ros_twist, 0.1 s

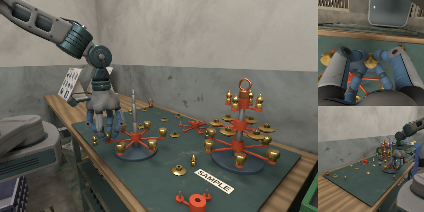R 295 -186 86, 1 0 -100, 65 76 1, 27, tips 0 -22 157, 22 0 157, 0 24 157, -24 0 157. Base. Camera 87 -739 339, 61 75 -26, 78 -63 -1

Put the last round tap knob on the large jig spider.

twist: {linear: {x: 0.000, y: 0.000, z: 0.000}, angular: {x: 0.00, y: 0.00, z: 0.00}}
gripper: {position: 0.033}
thumb: {thumb_x: 0.000, thumb_y: -0.025, thumb_z: 0.002}
index: {index_x: 0.021, index_y: 0.000, index_z: 0.002}
middle: {middle_x: 0.000, middle_y: 0.022, middle_z: 0.002}
ring: {ring_x: -0.025, ring_y: 0.000, ring_z: 0.003}
cmd_vel: {linear: {x: 0.000, y: 0.000}, angular: {z: 0.00}}
